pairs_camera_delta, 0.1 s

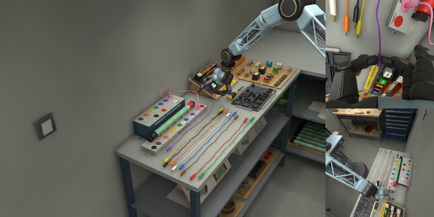R 313 -91 2050, -18 70 69, -92 -37 14, 3, tips 0 -15 157, 30 100 175, 0 11 159, -30 97 175. Base. Camera 1099, -7 -85 -52

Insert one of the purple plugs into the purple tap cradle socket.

position x=-13 y=-11 z=-20 rotation rx=+1.2 ry=-1.1 rz=+14.1 grip=-3 thumb thumb_x=+0 thumb_y=+16 thumb_z=-10 index index_x=+0 index_y=+0 index_z=+0 middle middle_x=+0 middle_y=-26 middle_z=-17 ring ring_x=+0 ring_y=-1 ring_z=+1 | base forward=+0 left=+0 turn_left=+0.0
